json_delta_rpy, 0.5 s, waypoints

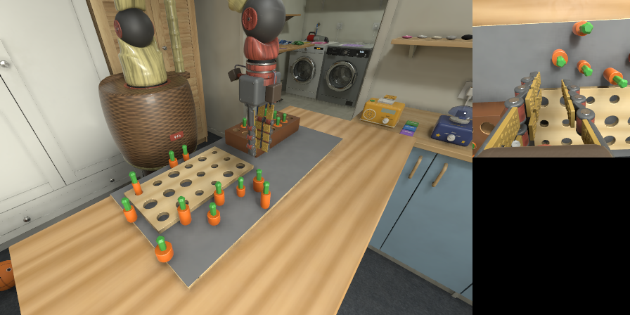R 623 14 140, -1 0 -100, 5 -100 -1, 29. Camera 933 -354 419, -61 57 -55, 69 72 -2

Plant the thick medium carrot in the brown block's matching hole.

{"arm": {"position": {"x": 21.6, "y": -17.7, "z": -18.0}, "rotation": {"roll": -0.3, "pitch": -0.6, "yaw": 0.0}}}
